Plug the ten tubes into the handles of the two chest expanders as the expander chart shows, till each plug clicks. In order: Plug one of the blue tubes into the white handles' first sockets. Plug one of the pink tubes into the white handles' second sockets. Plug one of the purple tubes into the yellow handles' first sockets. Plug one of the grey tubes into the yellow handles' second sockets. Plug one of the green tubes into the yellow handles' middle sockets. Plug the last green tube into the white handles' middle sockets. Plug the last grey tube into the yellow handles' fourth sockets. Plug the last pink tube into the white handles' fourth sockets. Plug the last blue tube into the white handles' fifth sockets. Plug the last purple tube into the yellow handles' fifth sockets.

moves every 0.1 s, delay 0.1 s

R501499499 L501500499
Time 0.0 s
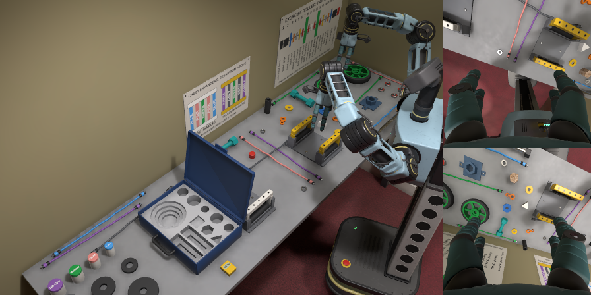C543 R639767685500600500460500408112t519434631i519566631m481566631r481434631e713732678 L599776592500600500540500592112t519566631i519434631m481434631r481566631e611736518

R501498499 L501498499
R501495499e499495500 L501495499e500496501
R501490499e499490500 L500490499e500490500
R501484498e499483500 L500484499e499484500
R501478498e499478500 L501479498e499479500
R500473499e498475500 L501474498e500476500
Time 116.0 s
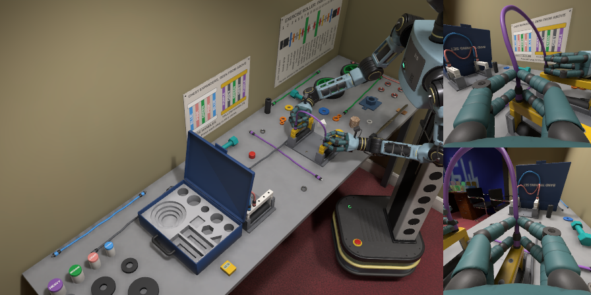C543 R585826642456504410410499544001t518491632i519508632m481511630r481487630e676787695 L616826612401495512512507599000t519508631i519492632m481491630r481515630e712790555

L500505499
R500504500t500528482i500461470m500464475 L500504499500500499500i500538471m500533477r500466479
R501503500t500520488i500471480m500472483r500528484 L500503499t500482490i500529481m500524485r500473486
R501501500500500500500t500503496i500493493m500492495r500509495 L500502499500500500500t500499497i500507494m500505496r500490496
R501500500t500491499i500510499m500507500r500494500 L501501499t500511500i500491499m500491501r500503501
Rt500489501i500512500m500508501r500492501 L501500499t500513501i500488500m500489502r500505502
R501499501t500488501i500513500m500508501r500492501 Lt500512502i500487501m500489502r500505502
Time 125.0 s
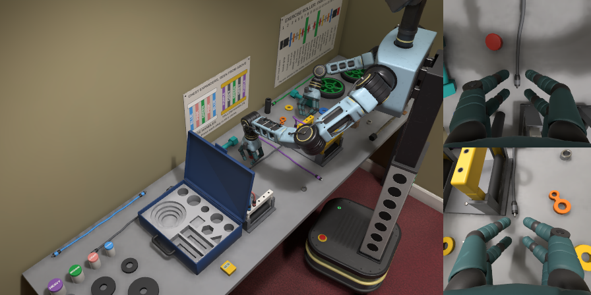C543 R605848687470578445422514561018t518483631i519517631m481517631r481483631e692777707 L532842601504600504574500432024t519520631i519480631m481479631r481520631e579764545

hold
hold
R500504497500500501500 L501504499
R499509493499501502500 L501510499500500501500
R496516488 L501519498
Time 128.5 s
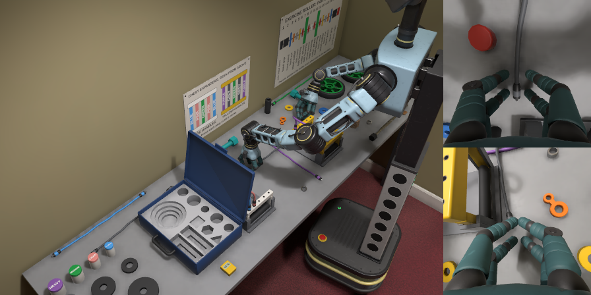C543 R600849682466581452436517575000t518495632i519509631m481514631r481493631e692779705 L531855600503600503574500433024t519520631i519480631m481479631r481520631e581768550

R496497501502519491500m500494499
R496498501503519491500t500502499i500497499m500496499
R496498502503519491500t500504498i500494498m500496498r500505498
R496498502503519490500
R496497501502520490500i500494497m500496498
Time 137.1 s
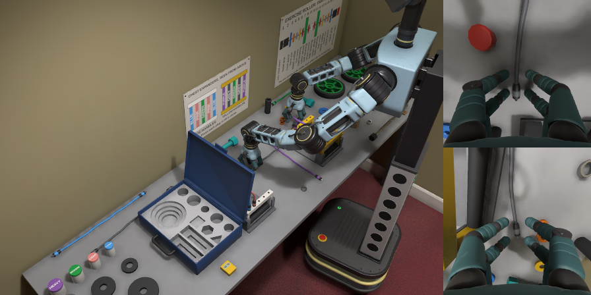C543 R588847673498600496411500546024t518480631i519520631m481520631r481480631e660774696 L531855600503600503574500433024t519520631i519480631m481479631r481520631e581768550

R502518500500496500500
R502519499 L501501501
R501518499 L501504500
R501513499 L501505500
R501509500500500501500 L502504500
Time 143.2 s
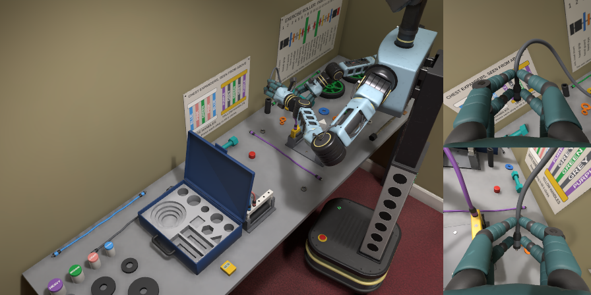C543 R588816669424560475452475584001t518493632i519510632m481512631r481488631e703778705 L550771638450509586579544541001t519507632i519490632m481489631r481512631e588749517

R501490500494504509500 L501476518504490511500
R501492500495503507500 L501482513503493508500
L501490507502496505500
L501495503
L501498500501499501500
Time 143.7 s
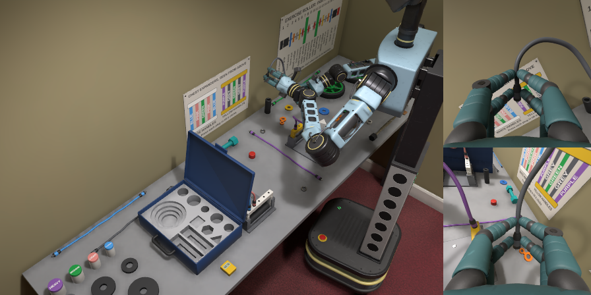C543 R588811669415547475461477589001t518493632i519510632m481512631r481488631e708779702 L550761645438497578565553554001t519507632i519490632m481489631r481512631e586759526

hold
hold
L501499500
B499497504
B497489515
B494479529
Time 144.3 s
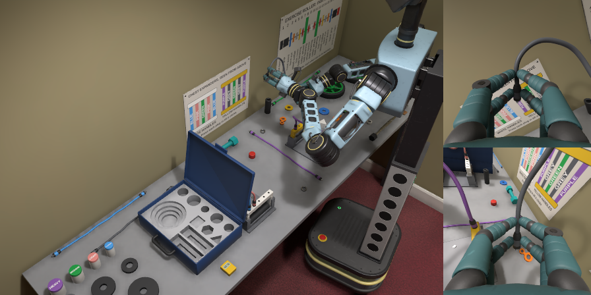C543 R588811669415547474460477589001t518493632i519510632m481512631r481488631e708779703 L550761645437496577564553555001t519507632i519490632m481489631r481512631e587760527

B492469543
R504499502 B490460555
B488453564
B488450569
B488449571
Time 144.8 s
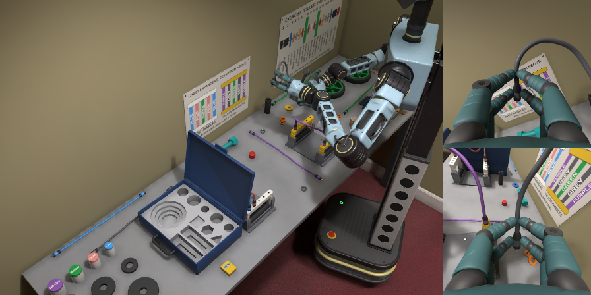C543 R590811666420547462448477582001t518493632i519510632m481512631r481488631e704779720 L557761637426496567555553564001t519507632i519490632m481489631r481512631e615760525

B488449570
B488452566
B490459559
B492466548
B493475534
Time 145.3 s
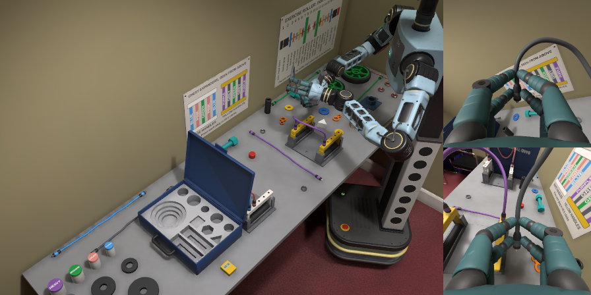C543 R597811662434546441427477564001t518493632i519510632m481512631r481488631e692779742 L572760625410496544535554577001t519507632i519490632m481489631r481512631e655760532

B496486520
hold
hold
hold
hold
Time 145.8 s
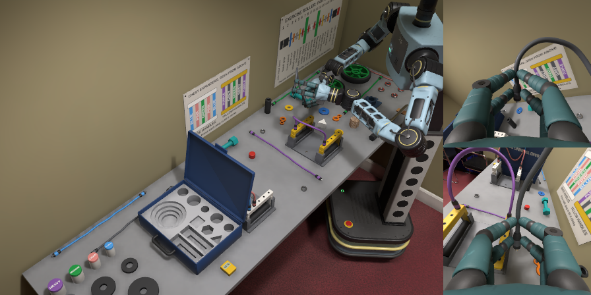C543 R598811661438547437423477559001t518493632i519510632m481512631r481488631e688779748 L576761623408496538530554579001t519507632i519490632m481489631r481512631e666760535

hold
hold
hold
hold
hold
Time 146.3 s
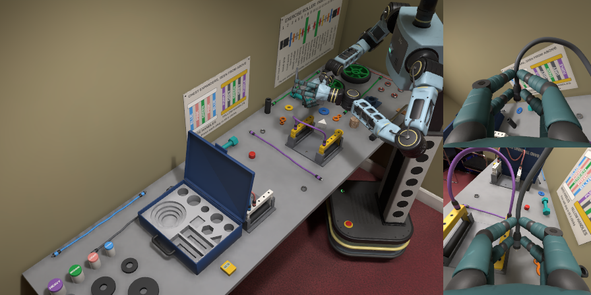C543 R598811661438547437423477559001t518493632i519510632m481512631r481488631e688779748 L576761622408496538530553579001t519507632i519490632m481489631r481512631e665760535

hold
hold
hold
R501500499499500501500 L505504500501499500500
R500500497497500501500 L511511499503499499500
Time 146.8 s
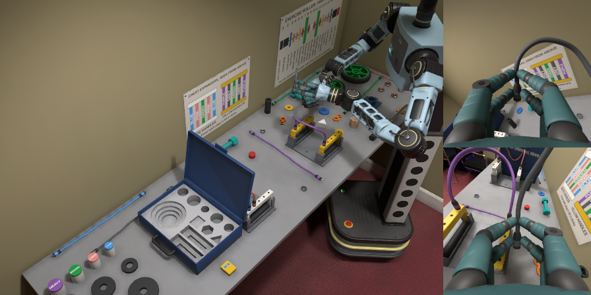C543 R598811661438547437423477559001t518493632i519510632m481512631r481488631e688779748 L576761622408496538530553579001t519507632i519490632m481489631r481512631e665760535

R498501494494501502500 L520521498506497498500
R497502492492501503500 L528531497509496497500
R496502490490501504500 L535540497511494496500
R495503490488501504500 L540546497513494495500
R495503489487501504500 L542549497514493495500
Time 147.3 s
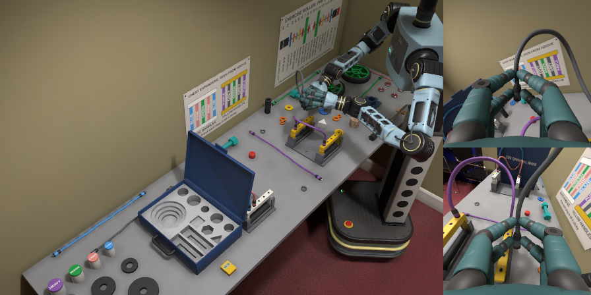C543 R596812658436537433424481562001t518493632i519510632m481512631r481488631e688780746 L587773621405496532527543586000t519507632i519490632m481489631r481512631e672764536

R495503488487502504500 L543551497514493495500
R495503488487502505500 L544551497514493495500
R495503488487501505500 L544551497514493495500
R495503488488501505500 L544550497514493495500e522514513
R494503488488501504500 L543550497514493495500e519514515
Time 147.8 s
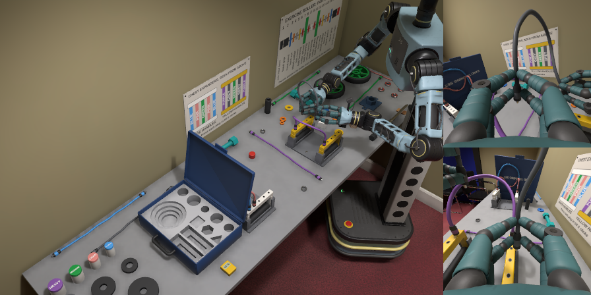C543 R594813652432519429426489567001t518493632i519510632m481512631r481488631e685782743 L605795619402497522520521596000t519507632i519490632m481489631r481512631e685771540

R495506488488501504500 L539548497513494496500
R496510490490501503500 L533546497511495496500
R498513493493501502500 L524539498508496497500
R499515496496501502500 L516532499505497498500
R500514498 L508523500
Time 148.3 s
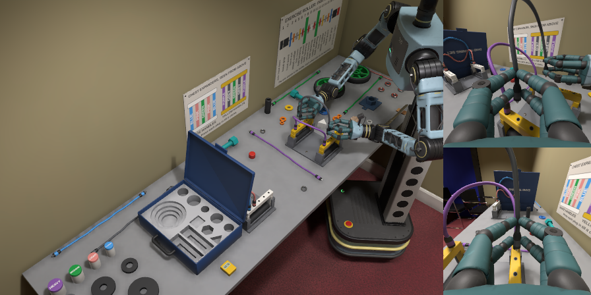C543 R591817648431505428428496569001t518493632i519510632m481512631r481488631e679783738 L620815618401499513513503599000t519506632i519490632m481489631r481512631e693777547

R501511499 L504515500
R501506500
L501502500
hold
hold
hold
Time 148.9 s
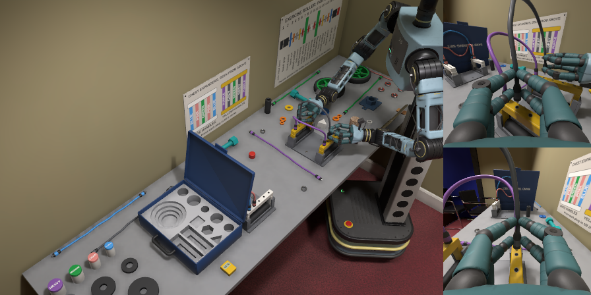C543 R591820647430503428428496570001t518493632i519510632m481512631r481488631e677784736 L621820618401500512512502599000t519506632i519490632m481489631r481512631e693779550

L501500500
R501499499
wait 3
R500503500 L502502500500500502500
R500505499 L502505500500500504500
R500506499500500499500 L502507500
R501506499 L501507500501500502500
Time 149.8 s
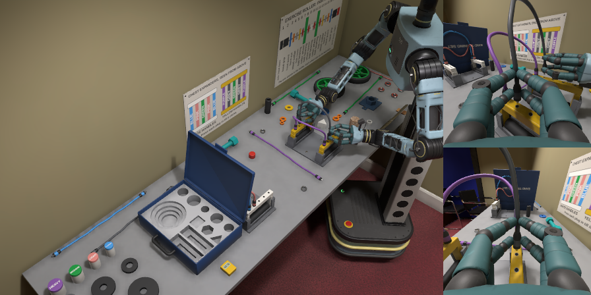C543 R591821647430503428428496570001t518493632i519510632m481512631r481488631e677784735 L621821618401498512512502599000t519506632i519490632m481489631r481512631e693780551

R501506500 L501506500
R501506500 L501506499500500500500
R501506500 L501506500
R502506501 L501506500
R502505501501500499500 L501505500500500499500
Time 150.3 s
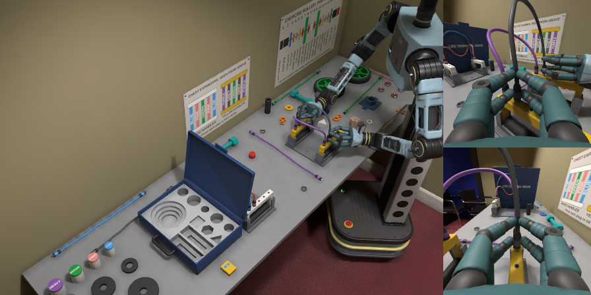C543 R591824647430504428428497570001t518493632i519510632m481512631r481488631e676784734 L621824618401496512512502599000t519506632i519490632m481489631r481512631e693781552

hold
hold
hold
R501506501 L500505500
R501508501 L501507500499500498500
R502509501501499499500 L501509500
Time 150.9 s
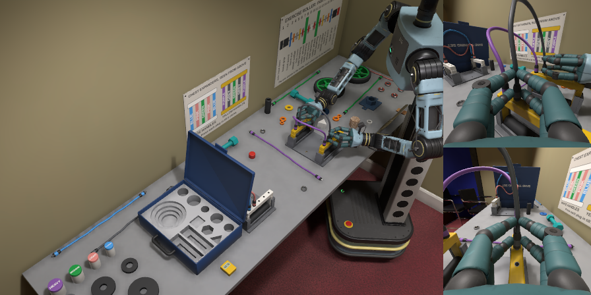C543 R591825647430504428428497570001t518493632i519510632m481512631r481488631e676784734 L621825618401496512512502599000t519506632i519490632m481489631r481512631e693781553

R502510501 L500509500
R501510501502500498500 L500508500
Rm500462473
R501506500501500498500
R501506500
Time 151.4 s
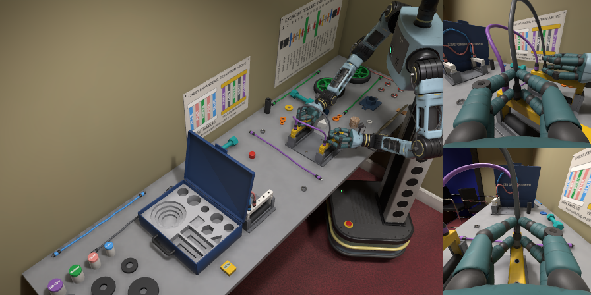C543 R591826647431504428428496569001t518493632i519510632m481512631r481488631e675784733 L621826618401496512512503599000t519506632i519490632m481489631r481512631e693782554

L500505500
hold
R501505500
R501504500t500528481i500461471m500462474 L500504500t500472482i500540470m500538473r500463474
R501503500500500499500t500520487i500470480m500471482r500528483 L501502500500500499500t500481488i500531480m500529482r500471483
R501502500t500502496i500491494m500491495r500509495 L501501500t500499496i500509493m500509495r500491495
R501501500t500489499i500508499m500506500r500494500 L501500500500500500500t500512499i500492499m500493500r500506500
R501500500500499500500t500488500i500511500m500508500r500491501 Lt500513500i500489499m500492500r500509500
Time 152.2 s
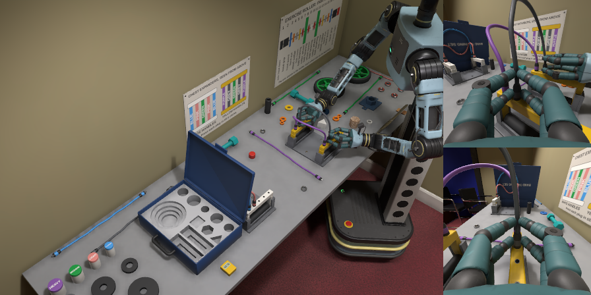C543 R591826647431504428428496569002t518491631i519510631m481513631r481488631e675785733 L621826618401497512512503599002t519508631i519490632m481488631r481512631e693782554

R502500501t500488500i500512500m500508500r500491500 L502499500t500513501i500488500m500491500r500509500
R503498502t500495500i500507500m500505500r500495500 L504498500t500505500i500494500m500495500r500506500
R508497506500500500500t500499500i500502500m500501500 L510498499m500498500r500502500
R513495511t500494500i500507500m500506500r500493500 L517497498t500506500i500494500m500494500r500506500
R518493516501500500500t500483500i500517500m500517500r500483500 L526495497500501500500t500517500i500483500m500483500r500517500
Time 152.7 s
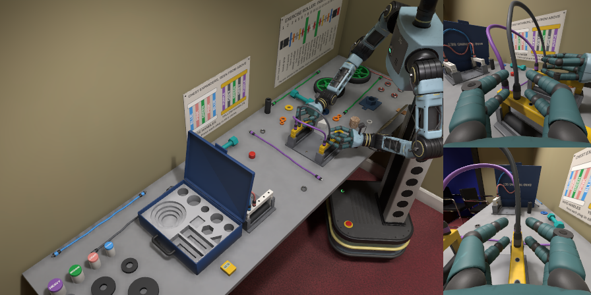C543 R592826648431505428427497569026t518479631i519521631m481521631r481479631e676784735 L622826618401497512512503599026t519521631i519479631m481479631r481521631e694781553

R521492520501500500500 L530492497499503499500e507491488
R518493520503500499500i500511500r500489500 L528489500499506499500i500488500
R512495518505500498500 L523486504498510498500
R504497513507500497500 L514483509497515497500
R498498510508500496500 L507481511496518496500
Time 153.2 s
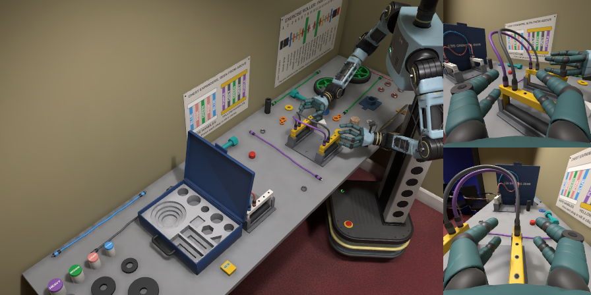C543 R599823656431509428428495569058t518462631i519537631m481537631r481463631e683781744 L634822618402499519519504598058t519538631i519463631m481463631r481537631e697777548

R495500508509500496500 L502480513496520496500
R494500508510500496500 L501479515496521495500
R493500508510500496500 L501478515496522495500
R493500508511500495500 L501478515496522495500
R493500508510500495500 L501478515496522496500
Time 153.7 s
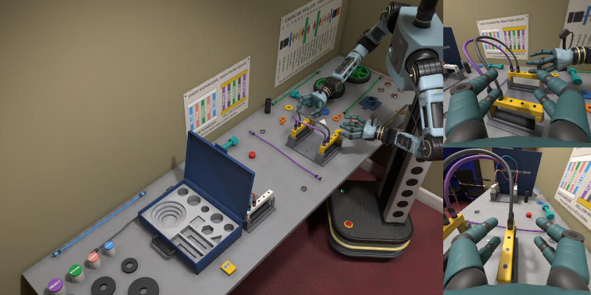C543 R597823660432523430427490568059t518462631i519537631m481538631r481463631e685780746 L635814625412508546547507588060t519538631i519462631m481462631r481538631e692767536

R494500508510500496500 L501479515496522496500
R494500508510500496500 L500479516496522495500
R494500507511500496500 L500478516496522495500
R493499507511500495500 L501478516496521495500
R493499508510500495500 L501478516496521495500
